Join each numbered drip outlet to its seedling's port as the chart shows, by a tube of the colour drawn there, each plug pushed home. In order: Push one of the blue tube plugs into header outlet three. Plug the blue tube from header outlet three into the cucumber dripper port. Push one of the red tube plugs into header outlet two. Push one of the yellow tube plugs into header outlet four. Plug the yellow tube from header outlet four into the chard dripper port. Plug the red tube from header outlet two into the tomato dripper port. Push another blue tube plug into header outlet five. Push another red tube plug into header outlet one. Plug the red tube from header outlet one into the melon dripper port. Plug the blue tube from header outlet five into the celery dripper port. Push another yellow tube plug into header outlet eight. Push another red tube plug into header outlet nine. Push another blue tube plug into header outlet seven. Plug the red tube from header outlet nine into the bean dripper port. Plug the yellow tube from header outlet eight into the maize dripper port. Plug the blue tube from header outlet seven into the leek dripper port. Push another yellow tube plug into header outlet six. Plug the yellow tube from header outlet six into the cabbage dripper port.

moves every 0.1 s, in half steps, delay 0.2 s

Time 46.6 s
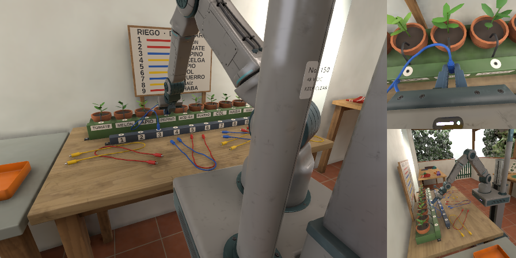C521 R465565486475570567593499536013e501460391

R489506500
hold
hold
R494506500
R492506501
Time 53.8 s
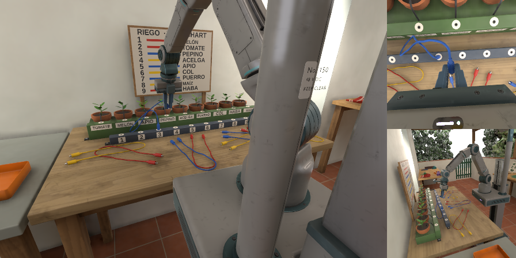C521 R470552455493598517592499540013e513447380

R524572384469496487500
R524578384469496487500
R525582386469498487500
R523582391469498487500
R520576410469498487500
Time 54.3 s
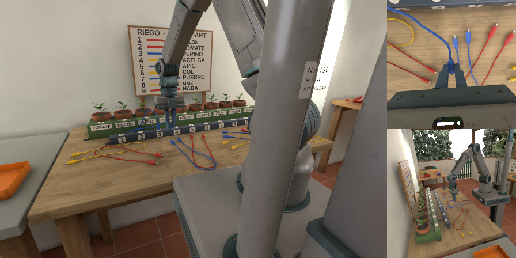C521 R476567428504600493591500542013e511448380

R514566434471498486500
R508548467478498487500
R503530486484498493510
R502514495492500497508
R502504499497500499500
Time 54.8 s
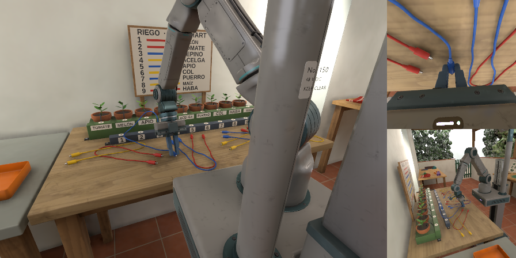C521 R480585408516594468590500544013e502457389

hold
R500500500500500500512
hold
hold
hold
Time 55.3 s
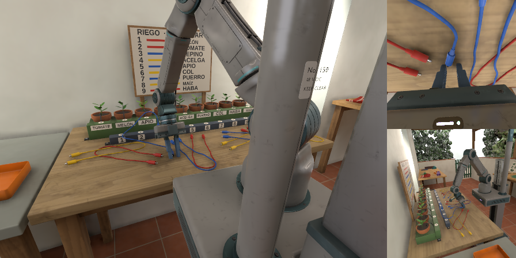C521 R481587407517592465590500544031e501459391

hold
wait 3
R494496511483514494492
R489492522467528488500
R487494531455536484500
R488496529454536486500
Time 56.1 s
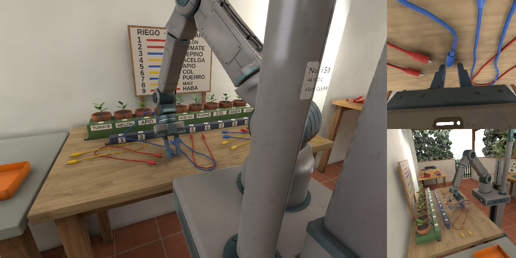C521 R480586409517589457592501538025e501461392

R491498521467528492500
R494500511481516497500
R496504502493506499500
R500510500
hold
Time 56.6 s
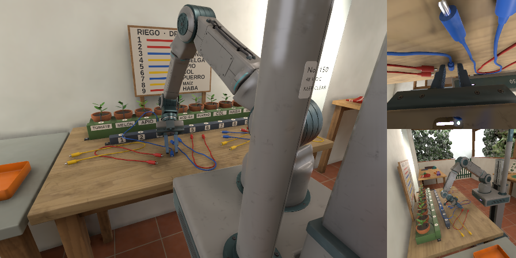C521 R477586414511571431599501516025e500475407

R500504500500500500500
hold
hold
R502504499502500499475
hold
hold
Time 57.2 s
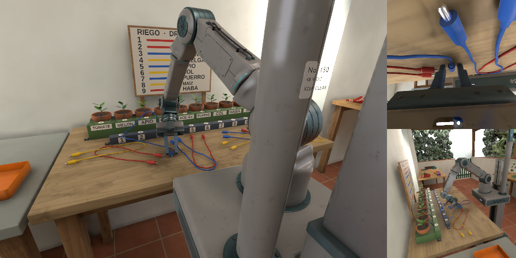C521 R477586414511570430599501516024e500476408

R502504499500500500500
R503496501
R502480504502498499500
R497454519512498502500
R491432542528496506500
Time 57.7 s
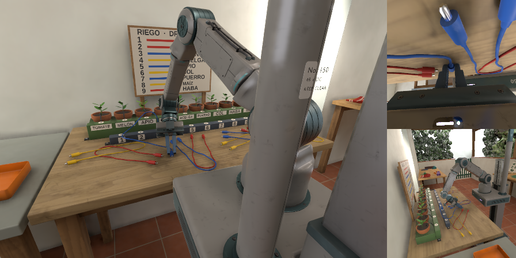C521 R477586414511571430599500516012e501475408

R487420570542494509500
R484416595553492509500
R480414610558490511500
R478414617559490513500
R478420617560492515500
